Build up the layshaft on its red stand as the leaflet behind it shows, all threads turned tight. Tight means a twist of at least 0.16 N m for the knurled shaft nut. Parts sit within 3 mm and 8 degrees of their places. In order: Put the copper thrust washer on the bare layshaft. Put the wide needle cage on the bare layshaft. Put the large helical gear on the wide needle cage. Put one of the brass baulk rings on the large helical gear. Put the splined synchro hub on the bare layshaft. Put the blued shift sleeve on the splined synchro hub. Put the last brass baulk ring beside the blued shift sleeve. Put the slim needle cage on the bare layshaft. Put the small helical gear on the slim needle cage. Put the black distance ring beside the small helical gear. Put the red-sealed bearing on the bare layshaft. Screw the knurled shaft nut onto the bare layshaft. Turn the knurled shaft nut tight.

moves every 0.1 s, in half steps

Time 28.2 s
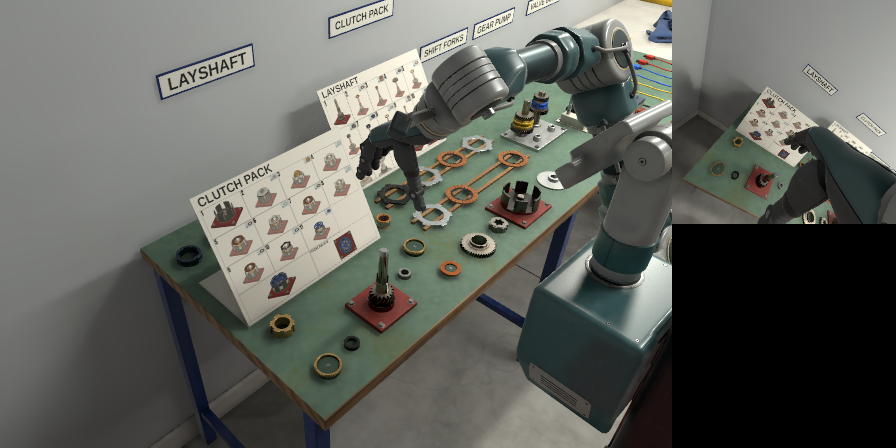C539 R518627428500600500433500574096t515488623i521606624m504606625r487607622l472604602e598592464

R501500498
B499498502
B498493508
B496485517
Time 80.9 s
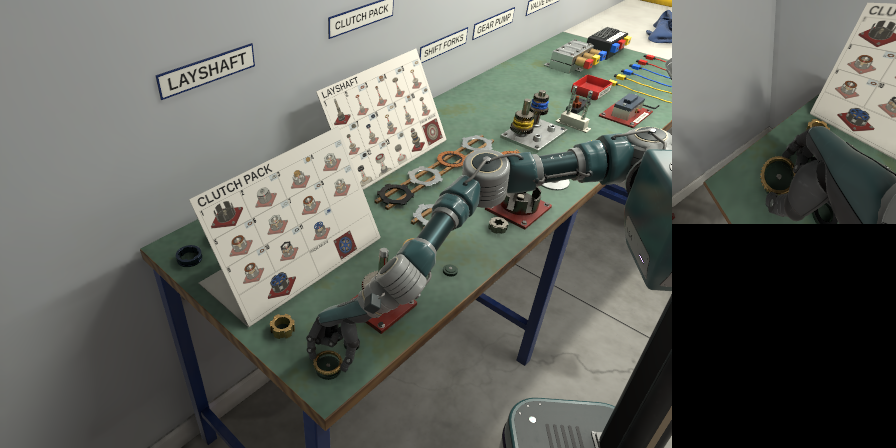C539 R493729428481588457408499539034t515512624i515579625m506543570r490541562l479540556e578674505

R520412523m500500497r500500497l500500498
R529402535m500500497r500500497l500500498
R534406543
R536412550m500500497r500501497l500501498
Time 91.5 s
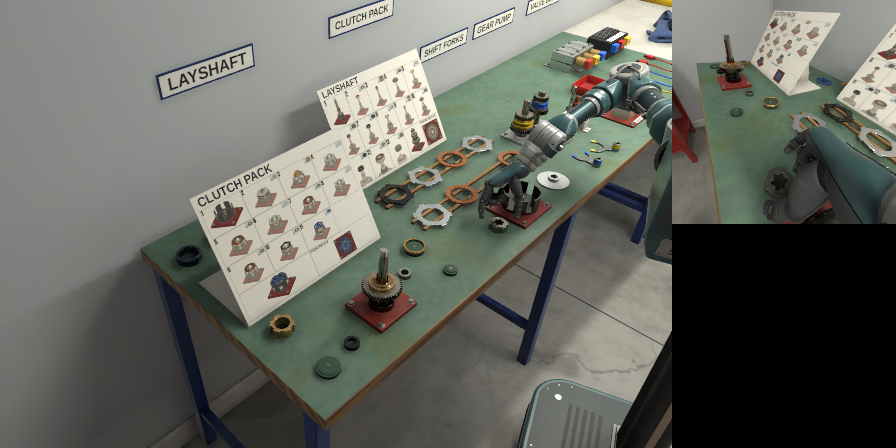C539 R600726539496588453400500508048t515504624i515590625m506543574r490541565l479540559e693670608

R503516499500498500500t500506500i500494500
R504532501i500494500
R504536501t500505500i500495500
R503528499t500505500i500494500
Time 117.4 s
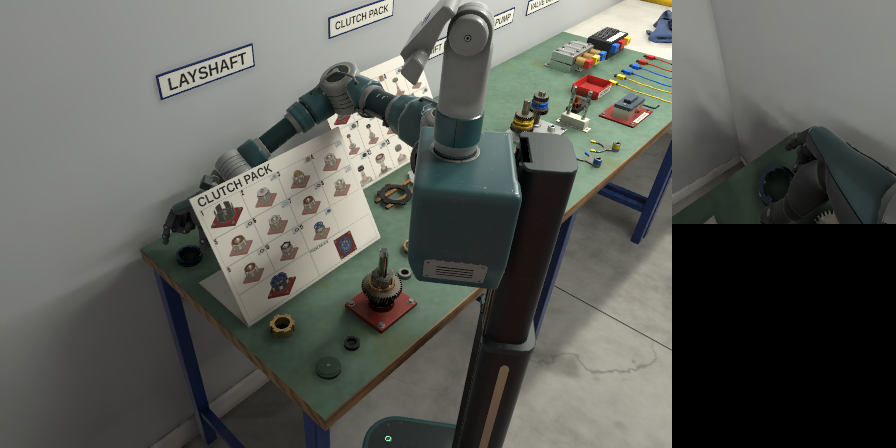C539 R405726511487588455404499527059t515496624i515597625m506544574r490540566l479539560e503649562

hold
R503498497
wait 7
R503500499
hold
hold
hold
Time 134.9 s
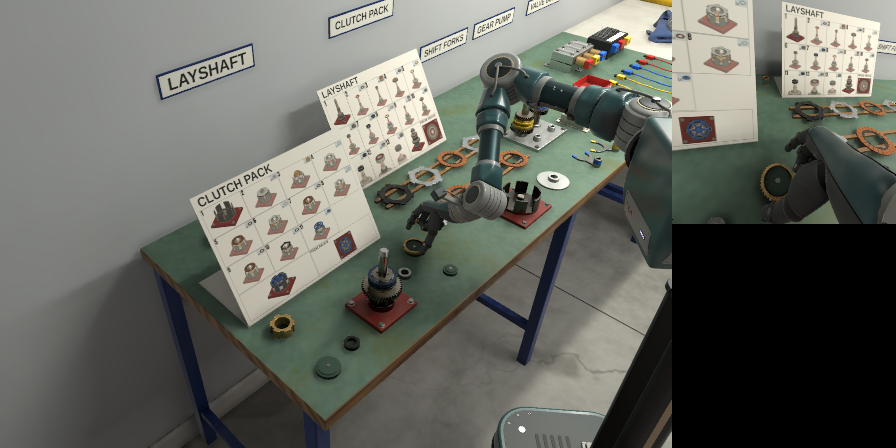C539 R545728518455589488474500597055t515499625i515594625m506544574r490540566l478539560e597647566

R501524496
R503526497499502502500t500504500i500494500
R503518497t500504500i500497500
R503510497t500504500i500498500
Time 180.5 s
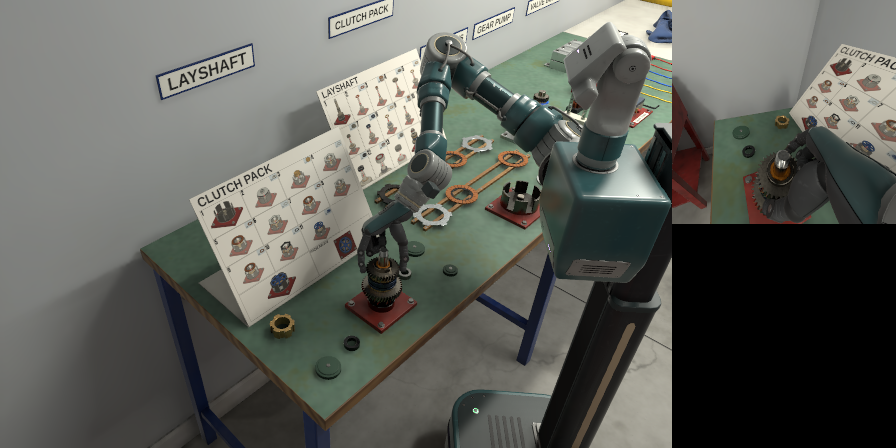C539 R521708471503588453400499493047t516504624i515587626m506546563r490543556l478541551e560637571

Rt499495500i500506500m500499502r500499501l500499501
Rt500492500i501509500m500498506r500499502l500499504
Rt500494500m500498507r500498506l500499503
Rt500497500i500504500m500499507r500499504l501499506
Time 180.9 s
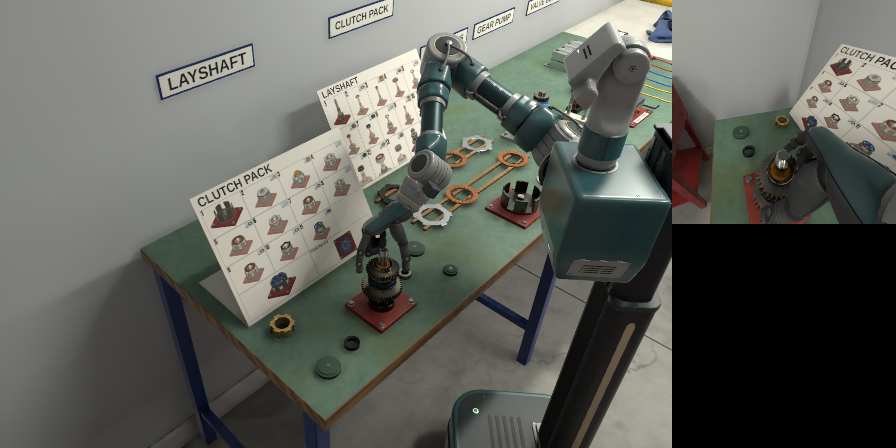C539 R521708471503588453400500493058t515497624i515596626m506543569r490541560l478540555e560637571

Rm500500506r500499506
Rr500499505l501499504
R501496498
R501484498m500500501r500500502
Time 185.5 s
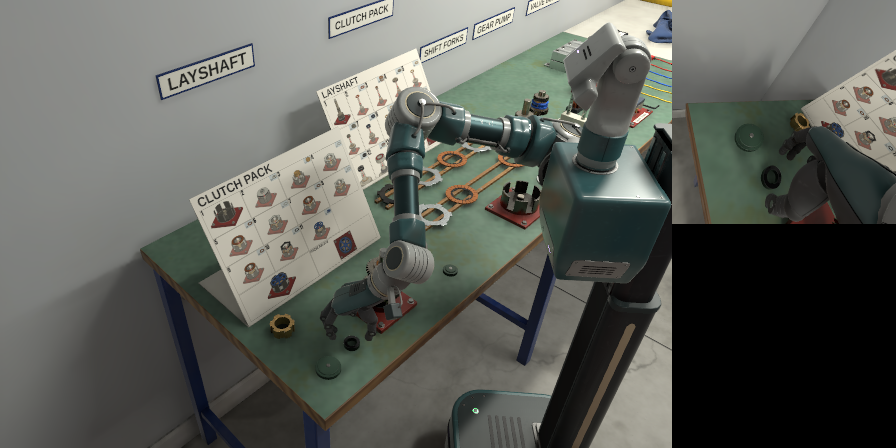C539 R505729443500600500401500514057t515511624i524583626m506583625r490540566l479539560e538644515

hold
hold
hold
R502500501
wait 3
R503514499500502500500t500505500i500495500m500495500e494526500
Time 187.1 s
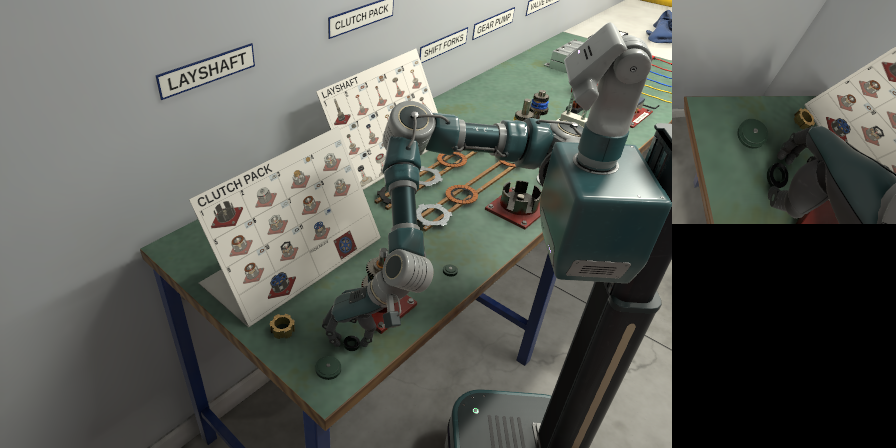C539 R505734443500600500401500515039t515520624i524573625m506574624r490540563l479539557e536652516

R502504501t500506499i500497500r500500497e498512506
R502502501m500498500l500500498e498512506
R502500501m500498500r500500497l500500498e499510504
Rt500503500i500498500m500498500l500500498
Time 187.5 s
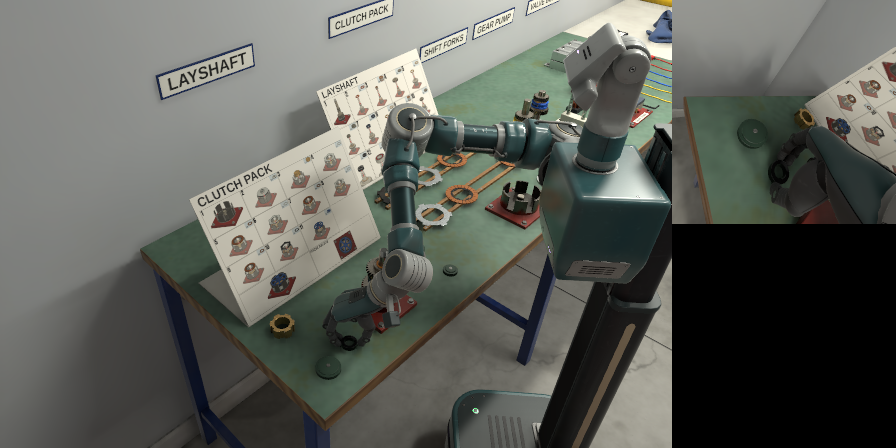C539 R504734443500600500401500515032t515525623i524572625m506571624r490540560l479540554e536654517

Ri500497500m500498500r500501498l500501498
Rt500503500m500498500
Ri499497500m500498500r500501499l500501499
Rt500504500i499497500m500498500r499501499l500501499
Ri499496500m500498500
Rm500497500r499501499e499508504
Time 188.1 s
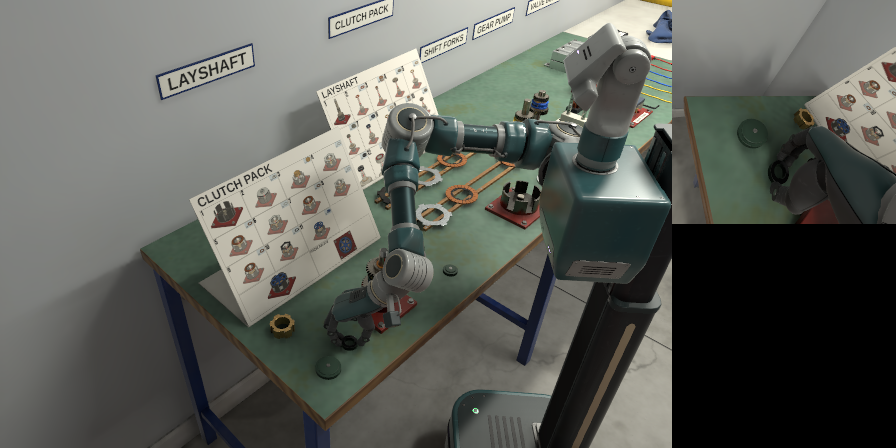C539 R505734443500600500401500515029t515526624i523570625m506570625r490541558l478541552e536654517

Rt501505499i500495499r500501499e498514506
Rm500497499
hold
Rt500506499
hold
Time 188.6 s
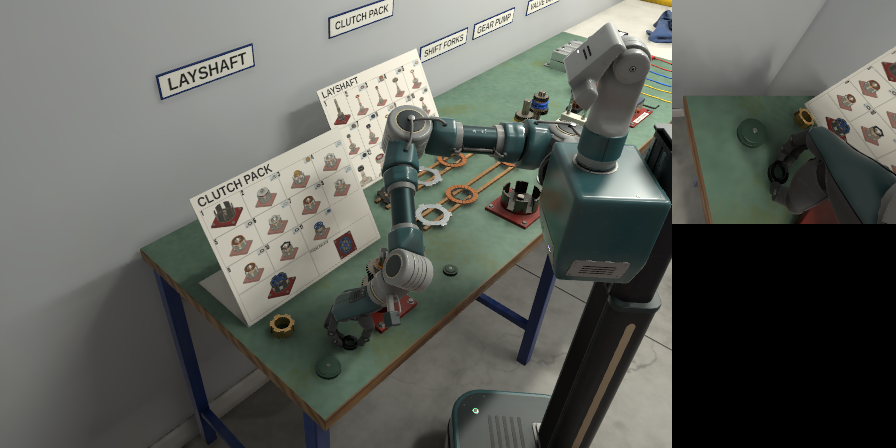C539 R505734443500600500401500515028t515526624i524569625m506569625r490542557l478541552e535656518

hold
R503484499
R503462499
R501430498
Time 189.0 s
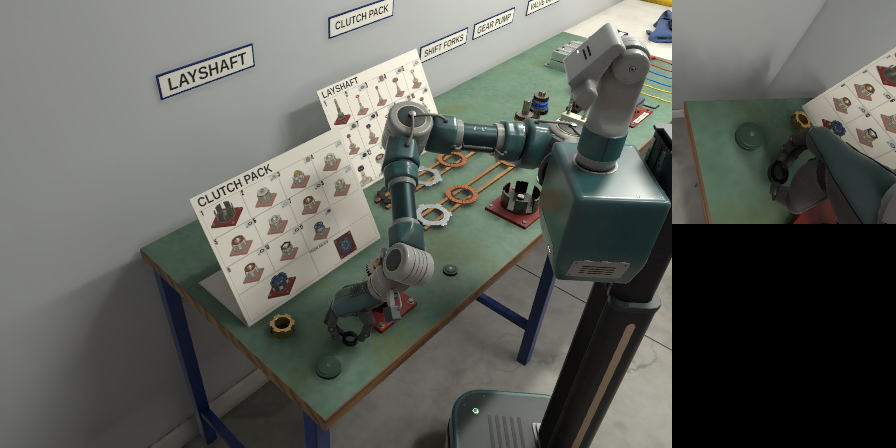C539 R505729443500600500401500515028t515526624i524569625m506569625r490542557l478541552e536653518

R503406499
R503394499
R502392501
R503392503
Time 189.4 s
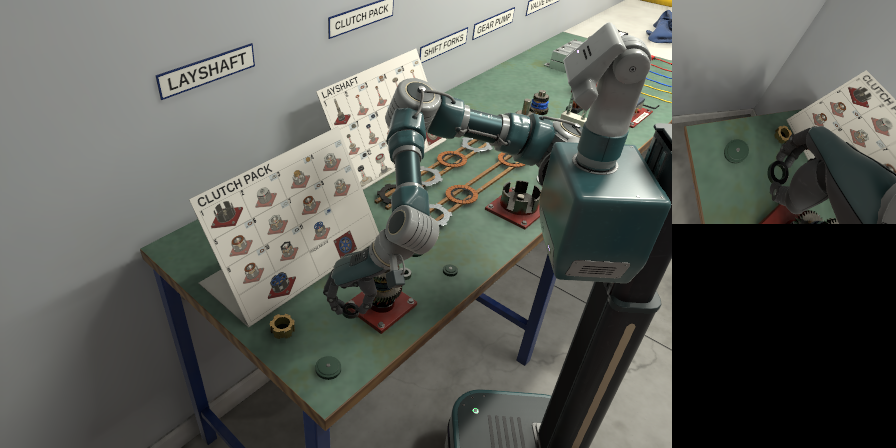C539 R505707443500600500401500515028t515526624i524569625m506569625r490542557l478541552e538642521

R507394511
R517400525
R527410538
R539440561
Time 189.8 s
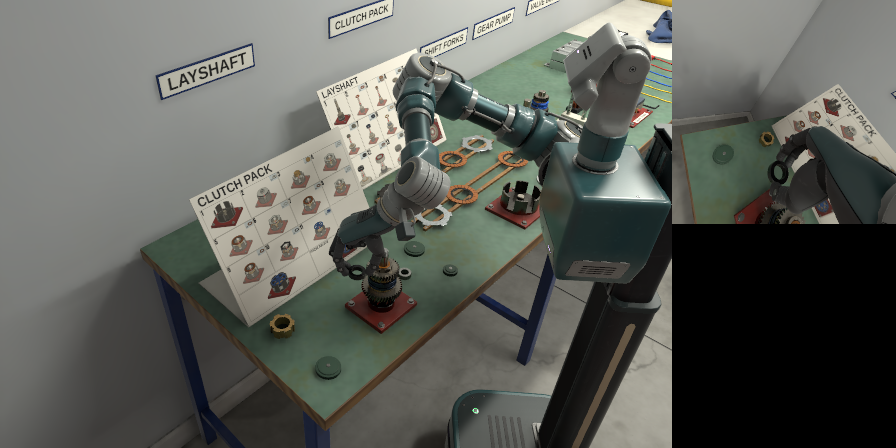C539 R509687450500600500401500515028t515526624i524569625m506569625r490542557l478541552e543631528

R548472579
R554496587
R552506584
R542508566
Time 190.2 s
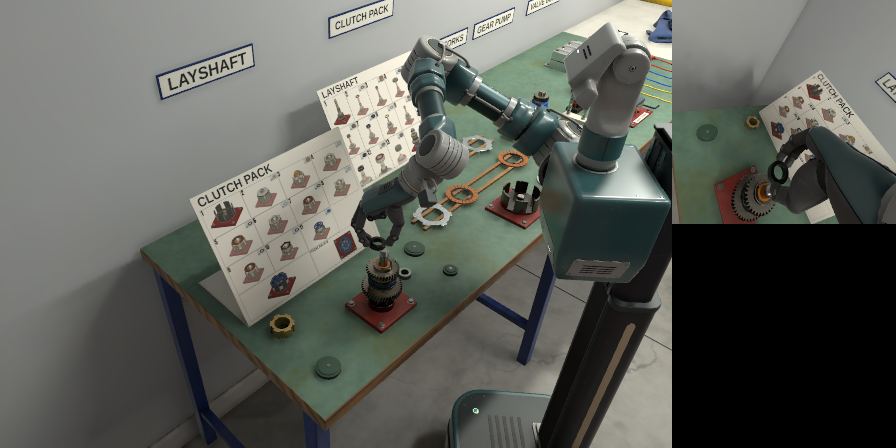C539 R519686468500600500401500516028t515526624i524569625m506569625r490542557l478541552e548629545

R527504540
R513502517
hold
hold
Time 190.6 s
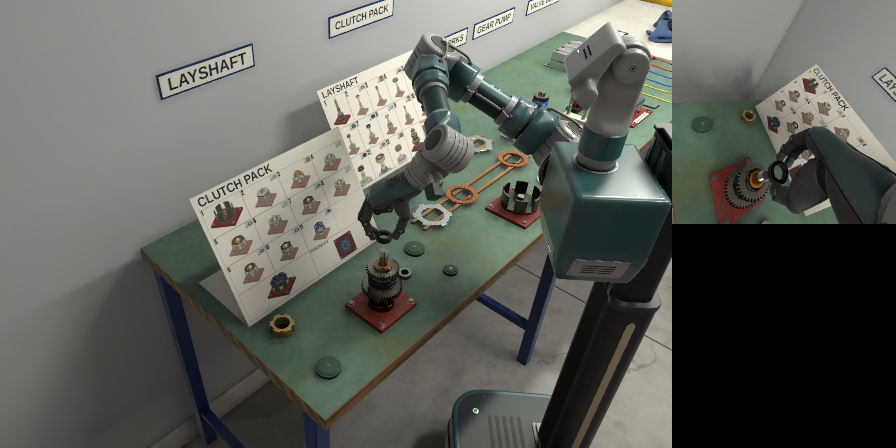C539 R522686472500600500401500515028t515526624i524569625m506569625r490542557l478541552e551629551

hold
R503514490
R505528485
R504540487
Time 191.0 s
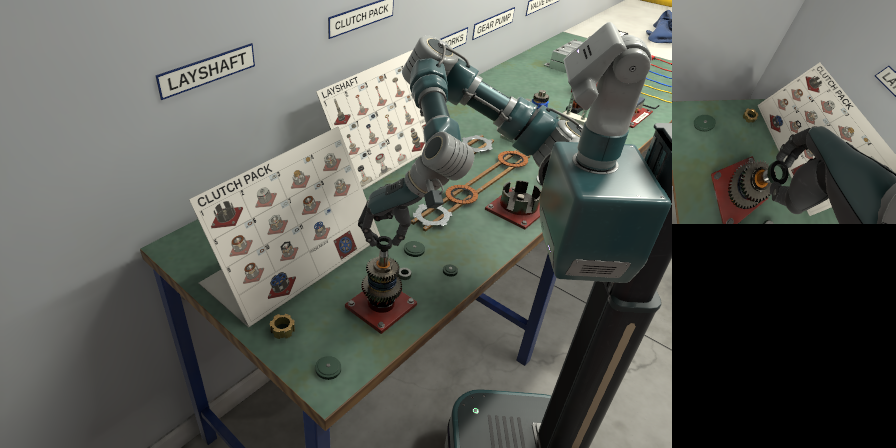C539 R522690470500600500401500515028t515526624i524569625m506569625r490542557l478541552e549630550

R502544494
R501546498t502507499m500498500
R503542499
R503534499
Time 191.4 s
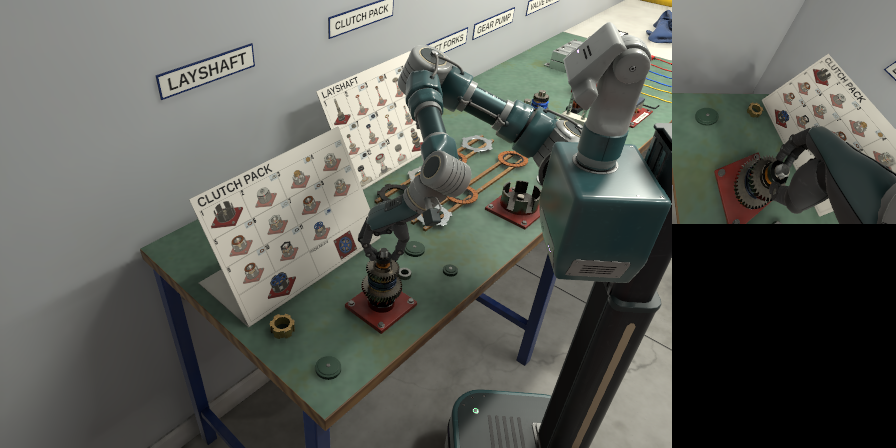C539 R522699470500600500401500515028t516526624i524569625m506569625r490542557l478541552e547635549

R503524499
R501512496
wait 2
Rt500505499i499497500
Rt500502500i500499500m500499500
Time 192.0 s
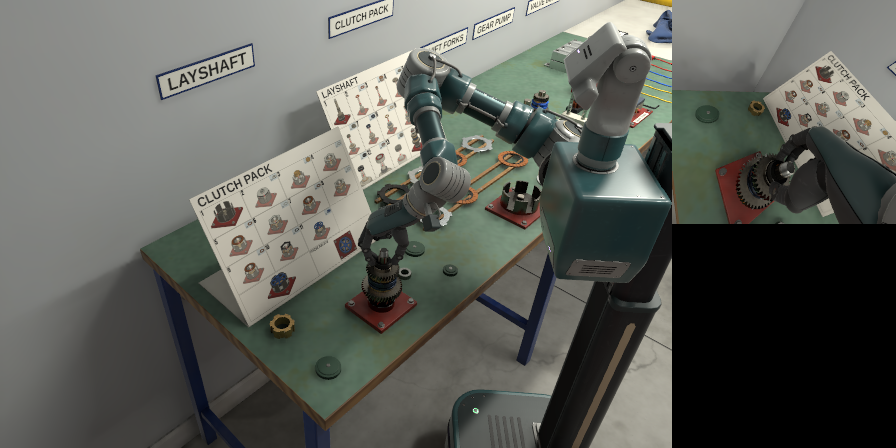C539 R522702470500600500401500515028t516526624i524569625m506568625r490542557l478541552e546637548

Rt500499500i500501500m500501500
R503500499t500499500i500501500m500502500
Rt500498500i500502500m500503500
Rt500498500i500503500m500503500
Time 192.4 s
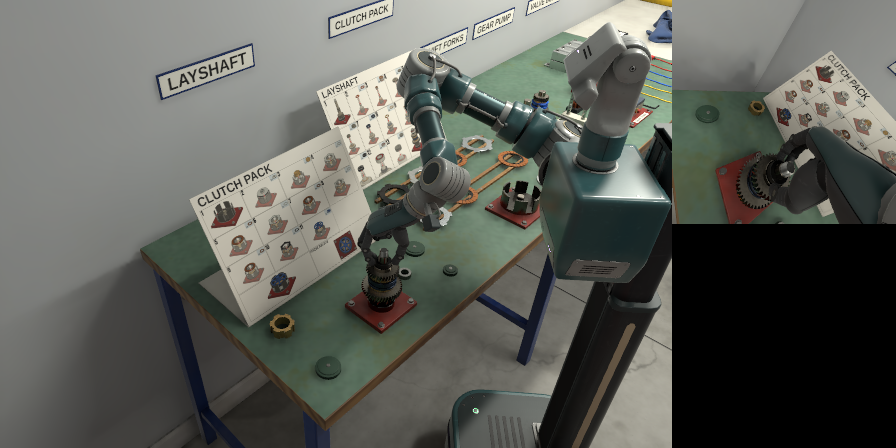C539 R522702470500600500401500515032t516523625i524571625m506570625r490542557l478541552e546637548

Rt500494500i500506500m500506500r500499501l500499501
Rt500489500i500511500m500511500r500500502l500499504
Rt500484500i500515500m500515501r500498506
Rt500486500i500513500m500513501
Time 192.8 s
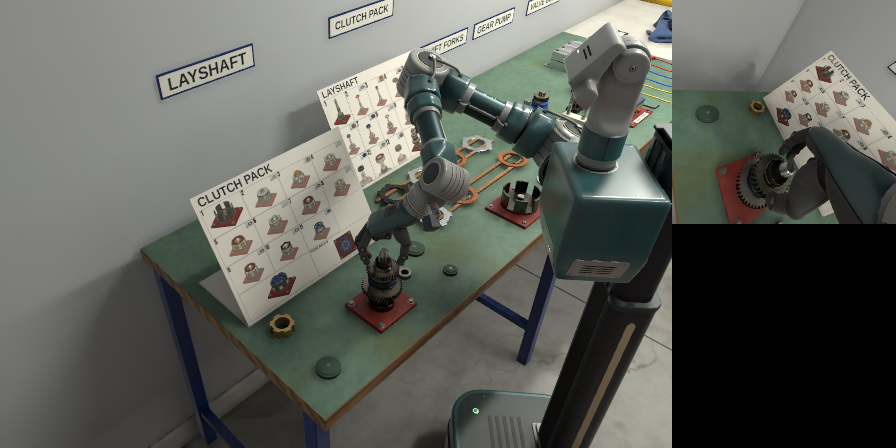C539 R522702470500600500401500515059t516511625i524585626m506584625r490541561l478540556e546637548

Ri500507500m500508500r500500504l500500502
Rr500500502
Rr500500502l500500502
Rr500500502
R501496498r500500502l501500501
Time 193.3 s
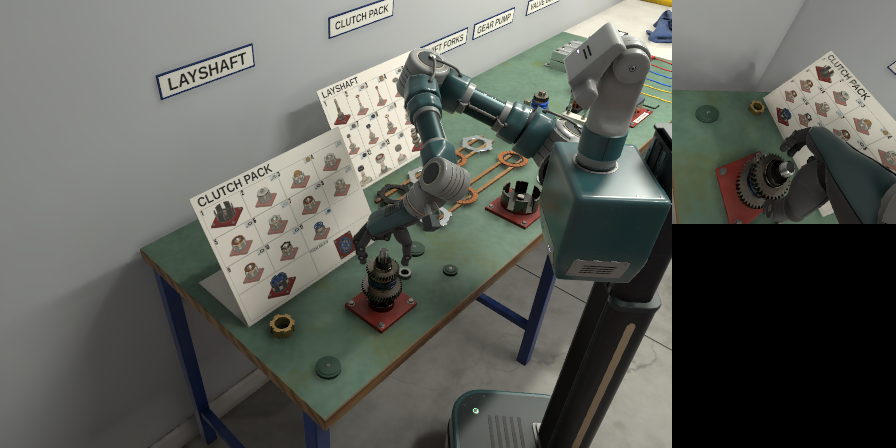C539 R522702470500600500401500515070t515504625i524589625m506589625r490540565l478540558e546637548

R501484496
R503464497l501499501
R503436497
R503418499
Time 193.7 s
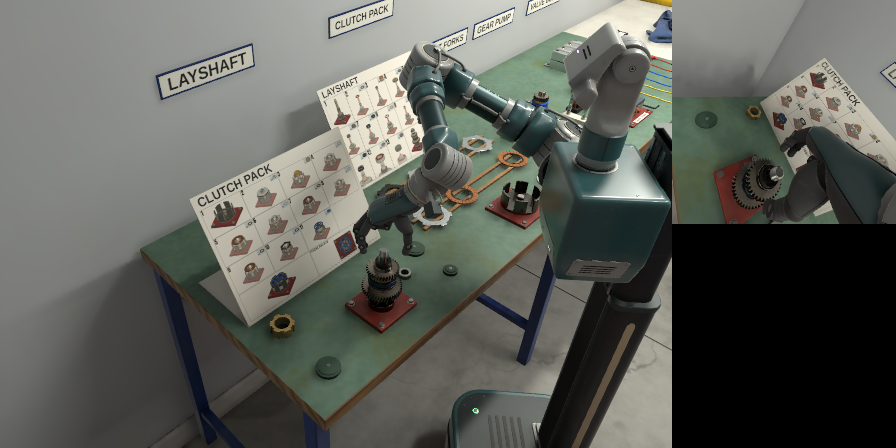C539 R522692470500600500401500516070t515504625i524589625m506589625r490540566l479539559e548633549

R503426499
R503450499
R501476498
hold
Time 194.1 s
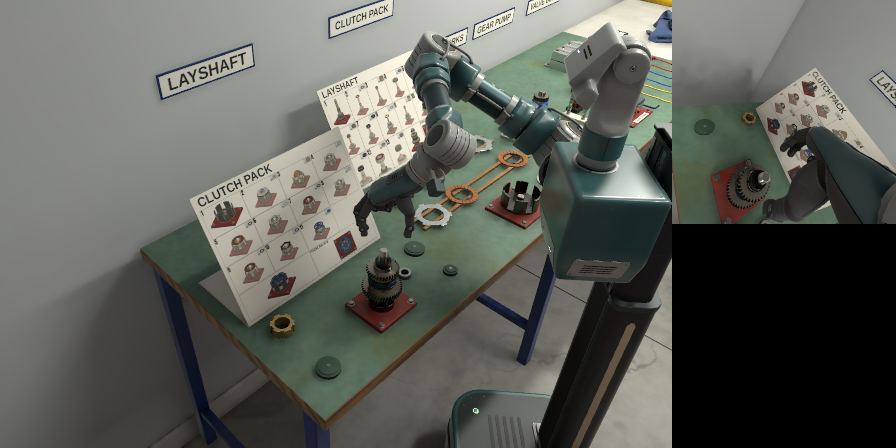C539 R522683470500600500401500516070t515504625i524589625m506589625r490540566l479539559e550628550

hold
hold
R503500497
hold
R504500495
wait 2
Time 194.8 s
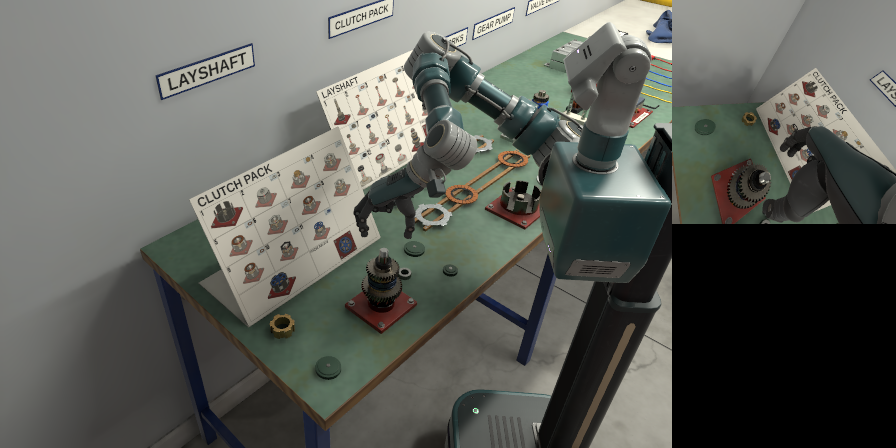C539 R522683470500600500401500516070t515504625i524589625m506589625r490540566l479539559e550628549

hold
R503496499
R501488498e501488503
R501476496e500476500
R503464497e500466500
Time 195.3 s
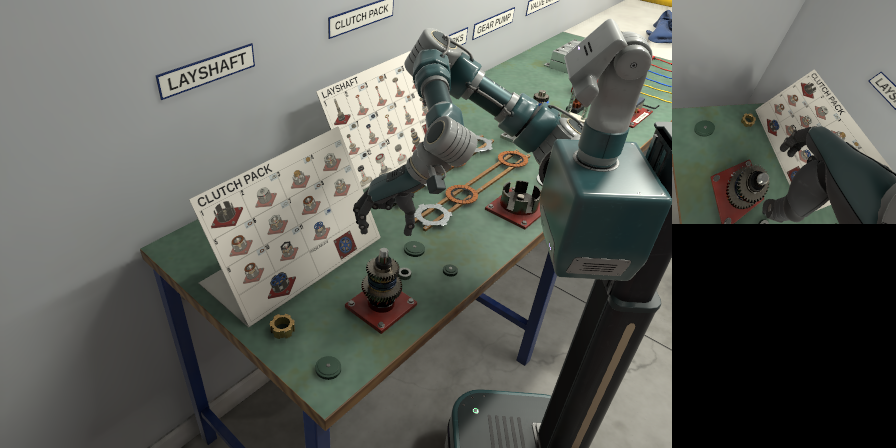C539 R522680470500600500401500516070t515504625i524589625m506589625r490540566l479539559e551625549

R503456497e501460503
R503448499e501456503
R503450499e501456503
R501456498e499458502
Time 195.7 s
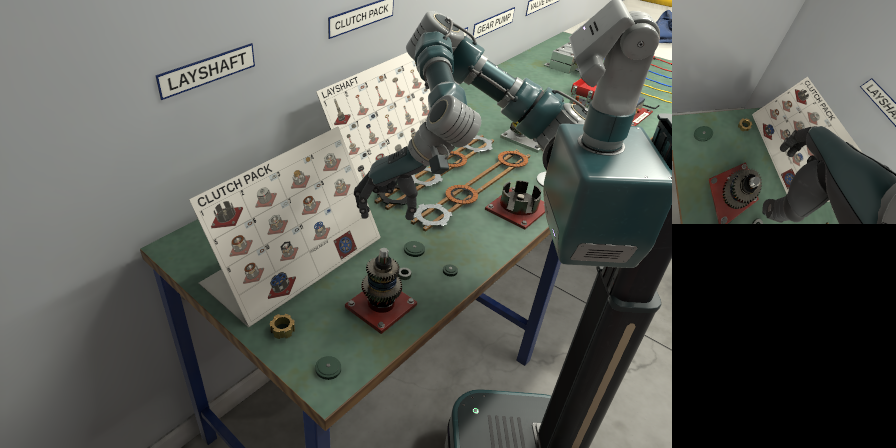C539 R522670470500600500401500516070t515504625i524589625m506589625r490540566l479539559e551616549

R501456496e500458500
R503458497e500460500
R503462497e499462502
R503460499e499462502
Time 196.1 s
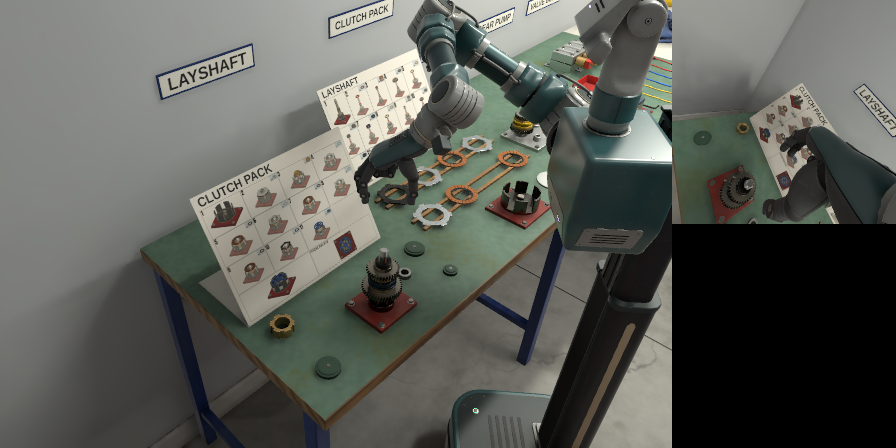C539 R522661470500600500401500516070t515504625i524589625m506589625r490540566l479539559e551607549

R503458499e499460502
R503456497e499458502
R501458496e500458500
R501460496e500460500
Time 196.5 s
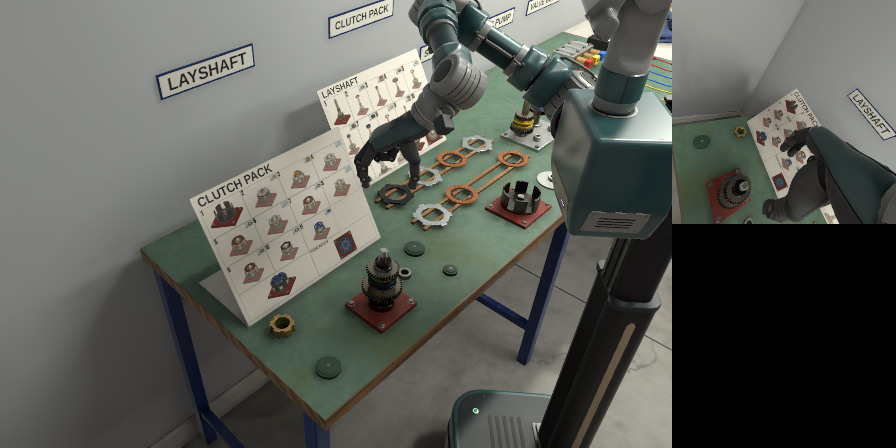C539 R522652470500600500401500516070t515504625i524589625m506589625r490540566l479539559e551598549

R503458497e499462502
R503458497e499462502
R503460499e499462502
R503460499e499460502
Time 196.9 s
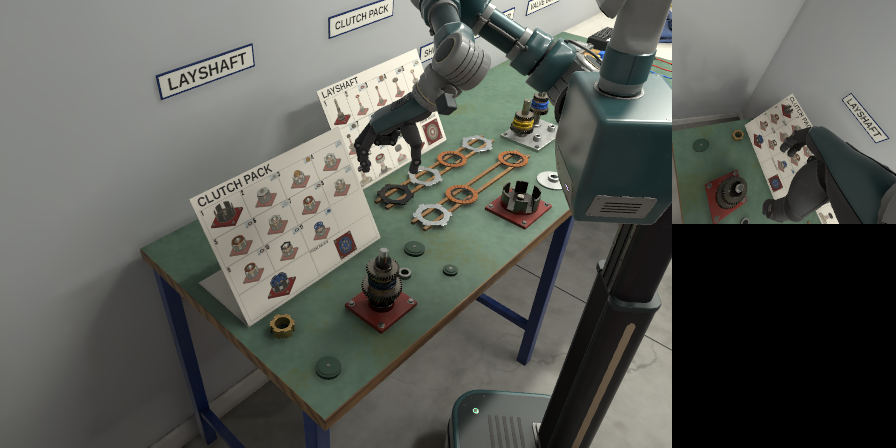C539 R522644470500600500401500516070t515504625i524589625m506589625r490540566l479539559e551589549

R503464497e497462501
R501476496e496470501
R501488496
hold
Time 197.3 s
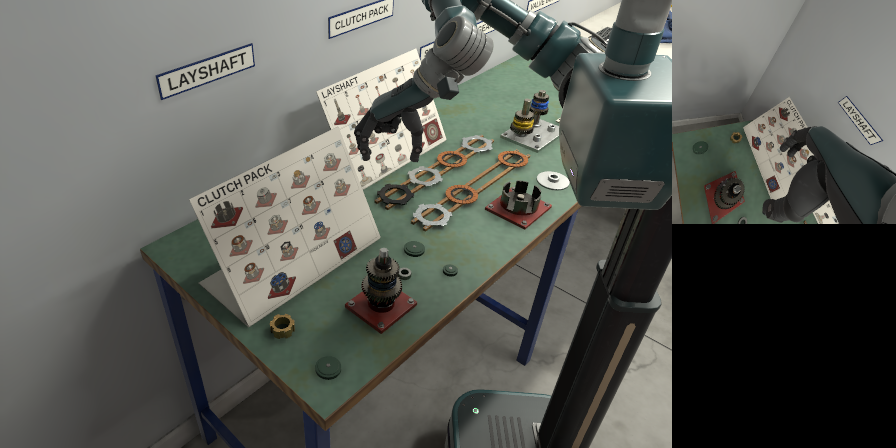C539 R522638470500600500401500516070t515504625i524589625m506589625r490540566l479539559e550583549

hold
hold
hold
hold
B503501499
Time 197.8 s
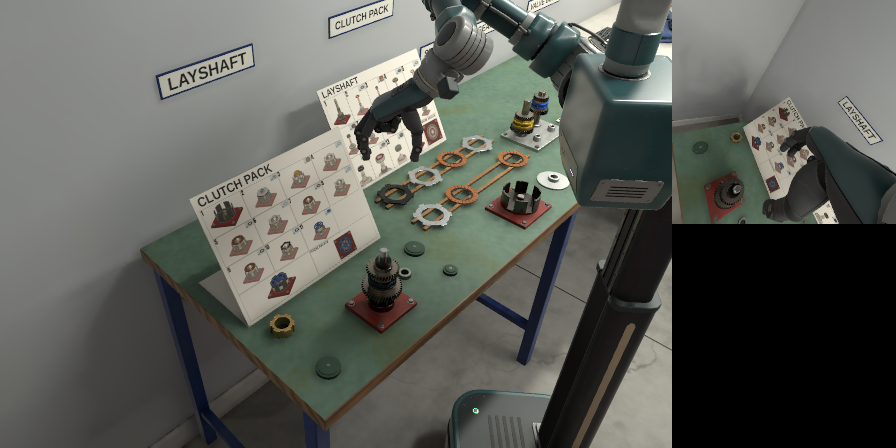C539 R522638470500600500401500516070t515504625i524589625m506589625r490540566l479539559e550583549

B509504498
B517508497
B524513495
R497502495 B531516494
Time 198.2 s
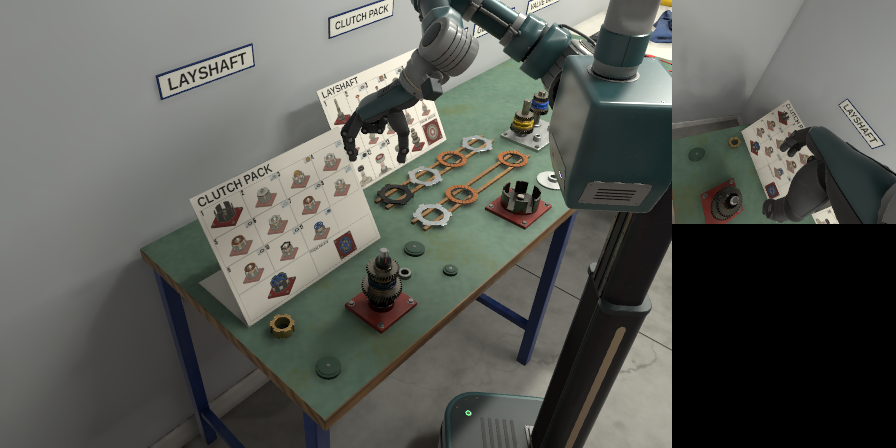C539 R514638468500600500401500517070t515504625i524589625m506589625r490540566l479539559e545583547

B538519492
B543521491
B547523490
B549525490
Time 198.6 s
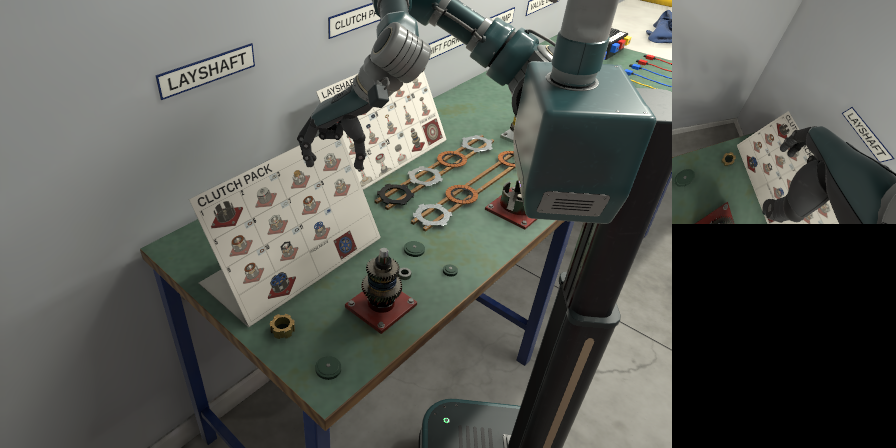C539 R494638464500600500402500519070t515504625i524589625m506589625r490540566l479539559e528583543

B551525489
B551525489
B550525490
B547524490
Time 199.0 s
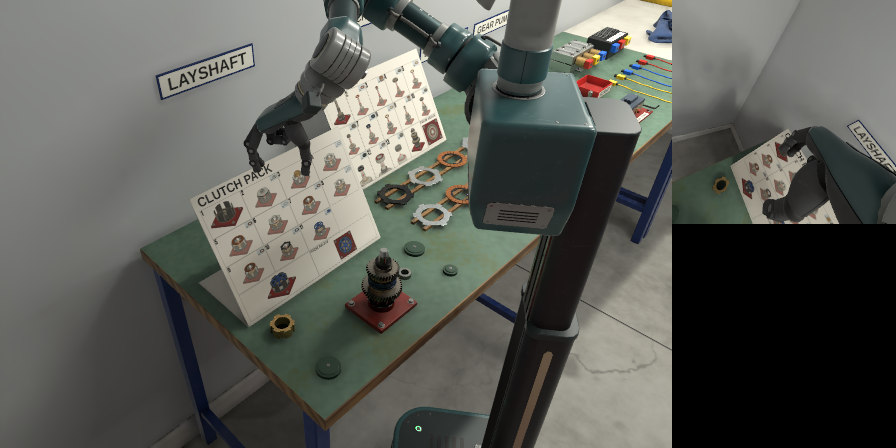C539 R471638460500600500403500522070t515504625i524589625m506589625r490540566l479539559e508583537

B544522491
B539519492
B533517493
B527513494
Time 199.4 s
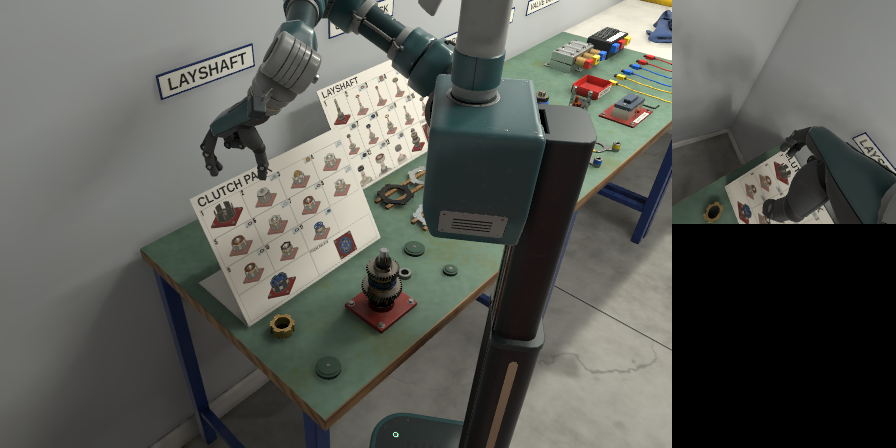C539 R454638457500600500403500525070t515504625i524589625m506589625r490540566l479539559e492583534

B520510495
B512506497
hold
hold
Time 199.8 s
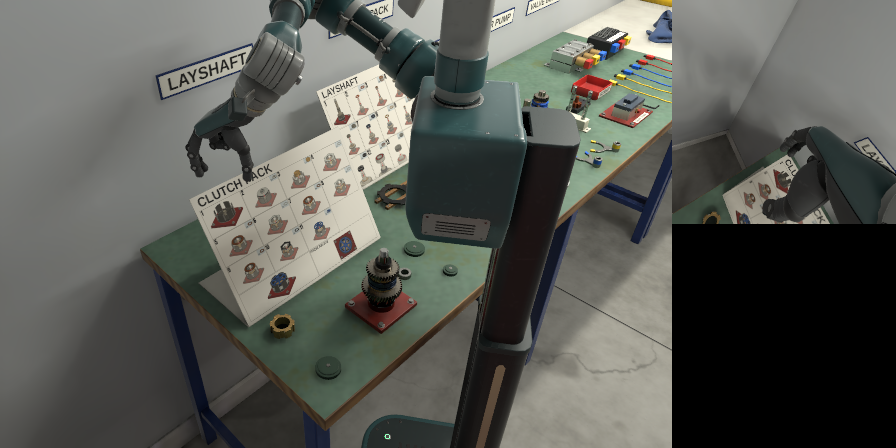C539 R450638456500600500403500525070t515504625i524589625m506589625r490540566l479539559e486583532

hold
hold
hold
hold
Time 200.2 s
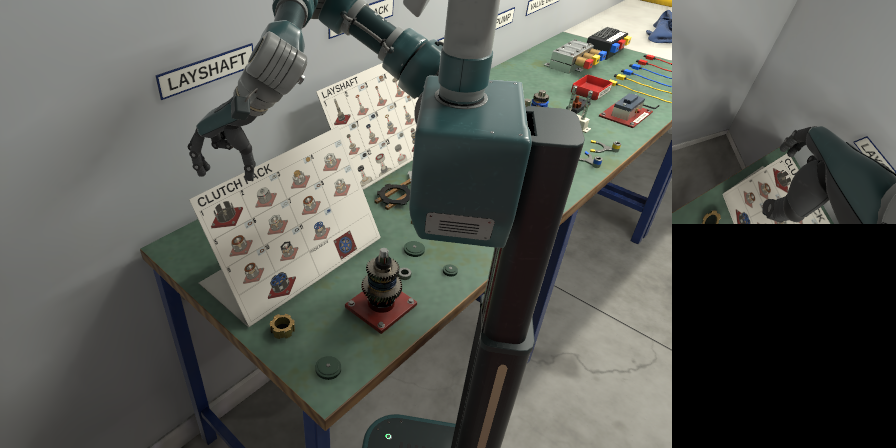C539 R450638456500600500403500525070t515504625i524589625m506589625r490540566l479539559e486583532

hold
hold
R503500499
R502506507
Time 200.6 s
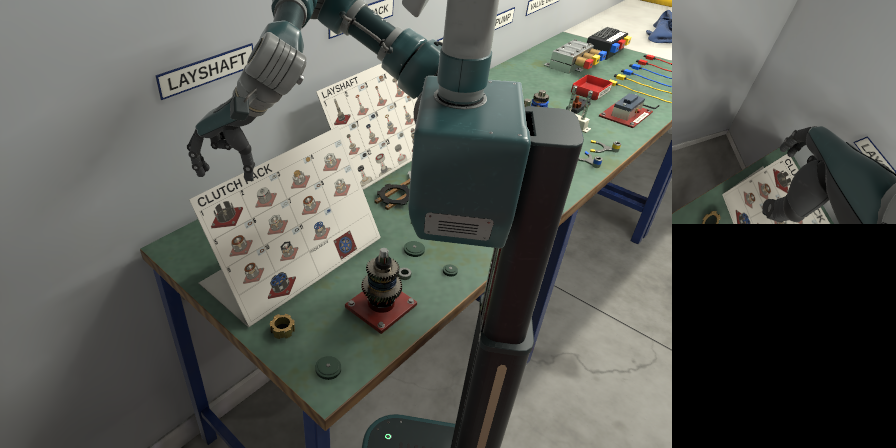C539 R450638457500600500403500525070t515504625i524589625m506589625r490540566l479539559e486583532

R501516517500502500500
R501528534500508500500
R501536549500516500500
R500538559500528500500
